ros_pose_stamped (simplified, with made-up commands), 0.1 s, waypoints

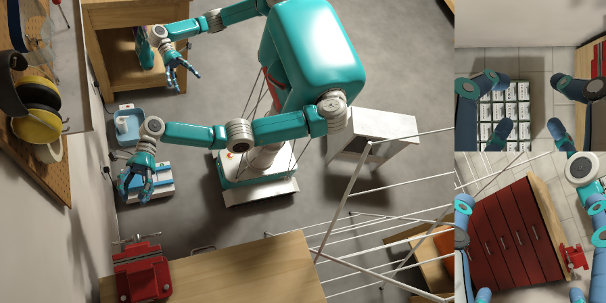R 461 -85 995, -33 92 -20, 87 38 32, 126, tips 0 -73 123, 72 0 123, 0 72 123, -72 0 123. L 707 411 1163, 39 92 -2, 64 -29 -72, 56, tips 0 35 123, 35 0 123, 0 -35 123, -35 0 123. Camera 643 741 2096, -22 -40 -89, -96 25 13
right_pose: {position: {x: 0.4608, y: -0.0846, z: 0.9953}, orientation: {x: -0.336, y: -0.696, z: -0.445, w: 0.452}}
right_gripper: {position: 0.1261}
right_thumb: {thumb_x: 0.0000, thumb_y: -0.0725, thumb_z: 0.1232}
right_index: {index_x: 0.0724, index_y: 0.0000, index_z: 0.1233}
right_middle: {middle_x: 0.0000, middle_y: 0.0724, middle_z: 0.1233}
right_ring: {ring_x: -0.0724, ring_y: 0.0000, ring_z: 0.1233}
left_pose: {position: {x: 0.7073, y: 0.4115, z: 1.1630}, orientation: {x: -0.703, y: -0.133, z: -0.386, w: 0.582}}
left_gripper: {position: 0.0558}
left_thumb: {thumb_x: 0.0000, thumb_y: 0.0347, thumb_z: 0.1234}
left_index: {index_x: 0.0345, index_y: 0.0000, index_z: 0.1233}
left_middle: {middle_x: 0.0000, middle_y: -0.0345, middle_z: 0.1233}
left_ring: {ring_x: -0.0346, ring_y: 0.0000, ring_z: 0.1233}

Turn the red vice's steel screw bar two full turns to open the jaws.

right_pose: {position: {x: 0.4612, y: -0.0836, z: 0.9743}, orientation: {x: -0.336, y: -0.697, z: -0.445, w: 0.452}}
left_pose: {position: {x: 0.7077, y: 0.4108, z: 1.1416}, orientation: {x: -0.696, y: -0.135, z: -0.396, w: 0.584}}
left_gripper: {position: 0.0562}
left_thumb: {thumb_x: 0.0000, thumb_y: 0.0349, thumb_z: 0.1235}
left_index: {index_x: 0.0346, index_y: 0.0000, index_z: 0.1237}
left_middle: {middle_x: 0.0000, middle_y: -0.0346, middle_z: 0.1237}
left_ring: {ring_x: -0.0346, ring_y: 0.0000, ring_z: 0.1237}
